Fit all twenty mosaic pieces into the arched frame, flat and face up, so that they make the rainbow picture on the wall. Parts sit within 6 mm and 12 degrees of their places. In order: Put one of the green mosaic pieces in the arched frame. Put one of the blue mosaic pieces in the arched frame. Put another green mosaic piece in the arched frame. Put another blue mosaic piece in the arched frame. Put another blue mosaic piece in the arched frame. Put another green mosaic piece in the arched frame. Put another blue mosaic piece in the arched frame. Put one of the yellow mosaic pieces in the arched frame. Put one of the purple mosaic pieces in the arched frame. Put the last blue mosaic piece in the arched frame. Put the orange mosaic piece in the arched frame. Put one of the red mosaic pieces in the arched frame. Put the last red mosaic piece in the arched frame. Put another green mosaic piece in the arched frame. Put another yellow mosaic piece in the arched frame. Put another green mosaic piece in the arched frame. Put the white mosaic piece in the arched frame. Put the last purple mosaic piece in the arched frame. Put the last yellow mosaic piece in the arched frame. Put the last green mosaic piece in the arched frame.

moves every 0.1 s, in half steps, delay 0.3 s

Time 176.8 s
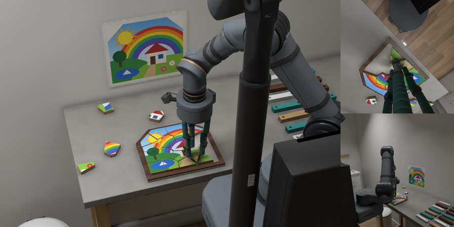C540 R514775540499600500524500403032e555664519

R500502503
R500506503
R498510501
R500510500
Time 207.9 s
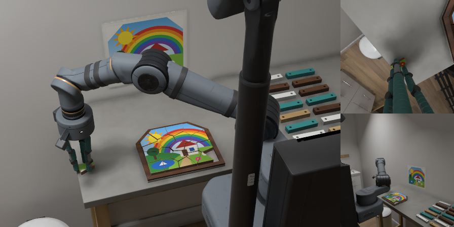C540 R431782532499600500590500543028e487691520

R518456503500508500500
R546466505500520500500
R573482508500532500500
R601492513500544500500
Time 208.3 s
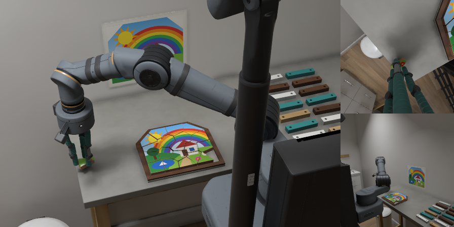C540 R432776533499600500591501542028e489688520

R621498514499554498500
R629500515499558498500e609462509
R631500513499558498500
R631500513497558497500
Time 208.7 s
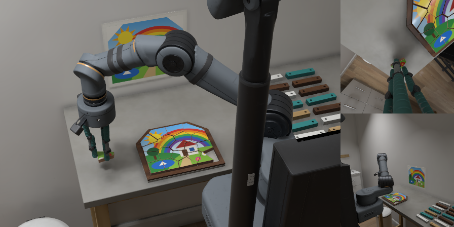C540 R450772535498600501599502515028e503679521

R629500515497560497500
R628500516499560498500
R629500515499558498500
R629502515499558498500
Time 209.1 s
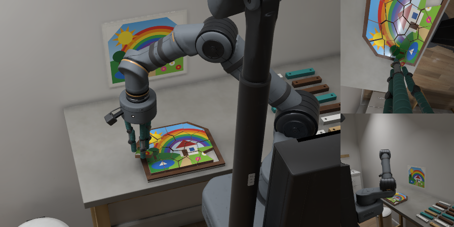C540 R478772538498600501596502472028e526670522

R625504513499558498500
R614510512499552498500
R597514511499544498500
R569514509500532497500
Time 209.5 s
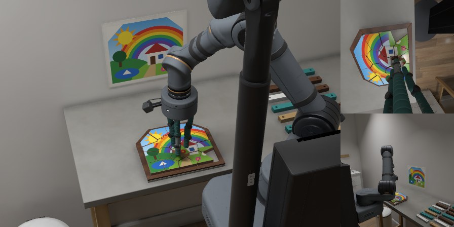C540 R502772541498600501578502437028e548663521

R542510506500520497500
R520506501
hold
R500500500
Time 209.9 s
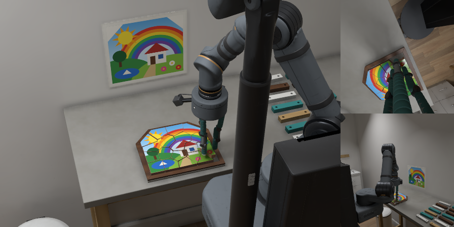C540 R524775543498600501553502415028e561660519

hold
hold
R501502502
R501504504
R501508502
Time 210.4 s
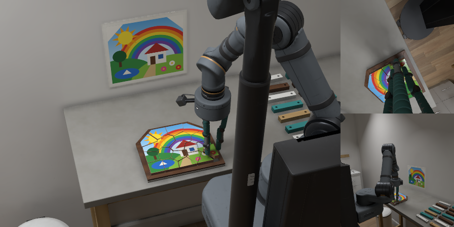C540 R526775543499600501550501413028e562660519

R500510500
R500510500
R500508500500500500507
R500508500
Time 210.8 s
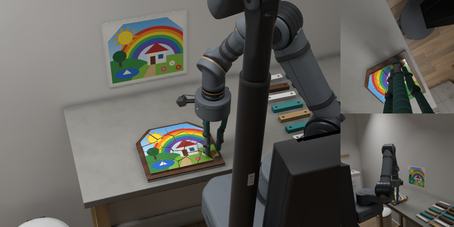C540 R526777544499600501550501413028e561660520

R500508500
R500506500
hold
hold
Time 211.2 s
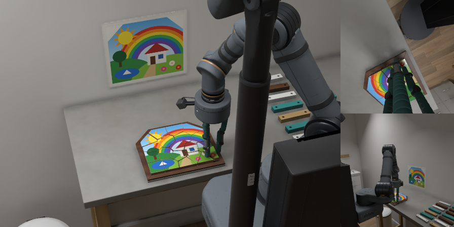C540 R526778544499600501550501413029e560661521

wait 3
R500500500498500501510
R500500500498500501505
hold
hold
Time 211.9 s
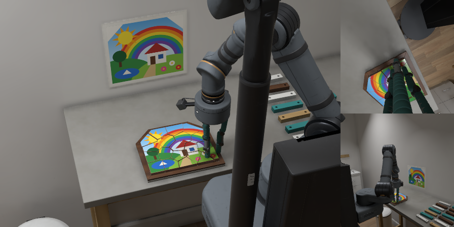C540 R526779544499600501550501413029e560661521

R500492500
R500478500
R501458502502500499540
R501440504502500499540
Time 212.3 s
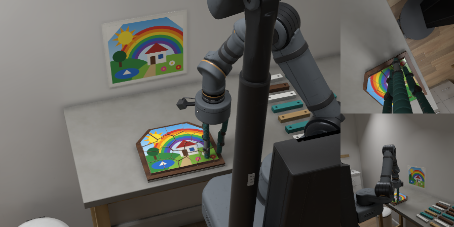C540 R526779544499600500550501413034e560661521

R499428514499500498540
R499426530499500498540
R502436551499500498540
R504454571499500498540
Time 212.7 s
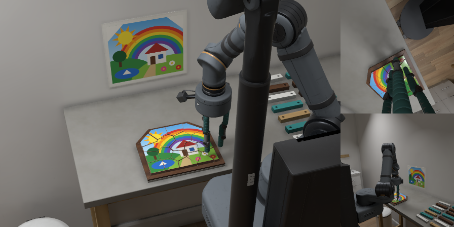C540 R527770544499600501550501413041e564658519

R505476578499500498533e497516537
R503494574
R503504558
R500506540
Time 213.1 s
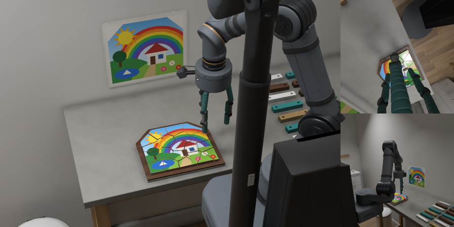C540 R527757554500600500550500413076e568655521

R500506521
R502502509
hold
hold
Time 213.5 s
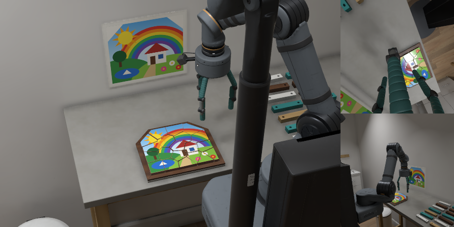C540 R528756567500600499550499413100e565659528

hold
hold
hold
hold
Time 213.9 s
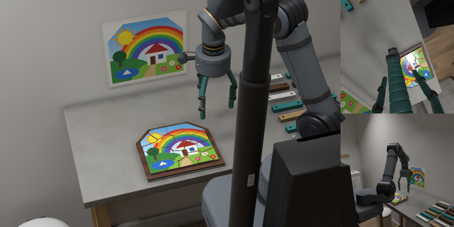C540 R528757568500600500550500413100e565659529

hold
hold
hold
hold
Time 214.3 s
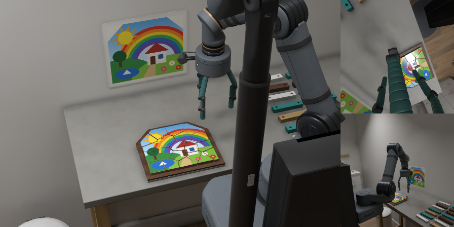C540 R528757568500600500550500413100e565659529

hold
hold
hold
hold
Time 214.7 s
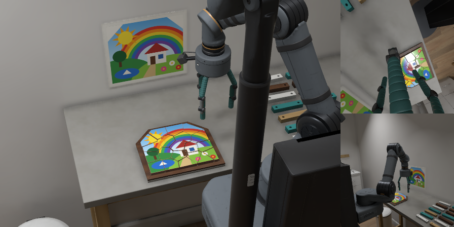C540 R528757568500600500550500413100e565659529

done
